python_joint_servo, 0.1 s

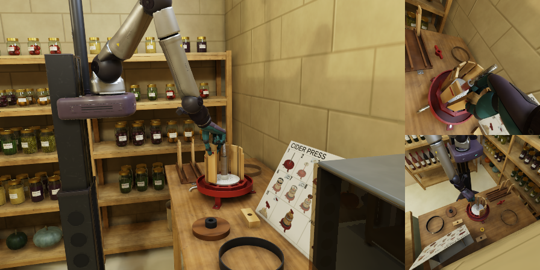R joints 49 56 20 115 -86 -20 14, 450 -104 215, 2 0 -100, 82 57 1, 11, tips 15 33 124, 24 58 126, 7 60 125, -10 40 62, -21 40 56. Torso joints 962. Base. Camera 199 -1204 515, 19 96 -20, 98 -20 -3
arm.servo_j([0.853, 0.983, 0.344, 2.006, -1.499, -0.345, 0.236])
arm.gripper.move(0.011)
arm.move_thumb(0.015, 0.033, 0.124)
arm.move_index(0.024, 0.058, 0.126)
arm.move_middle(0.007, 0.060, 0.125)
arm.move_ring(-0.010, 0.040, 0.062)
arm.move_little(-0.021, 0.040, 0.056)
torso.move(0.962)
base.move(0.000, 0.000, 0.000)

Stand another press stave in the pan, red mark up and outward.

arm.servo_j([0.868, 0.990, 0.363, 2.022, -1.387, -0.332, 0.117])
arm.gripper.move(0.000)
arm.move_thumb(0.016, 0.037, 0.123)
arm.move_index(0.023, 0.055, 0.125)
arm.move_middle(0.006, 0.059, 0.125)
arm.move_ring(-0.010, 0.040, 0.063)
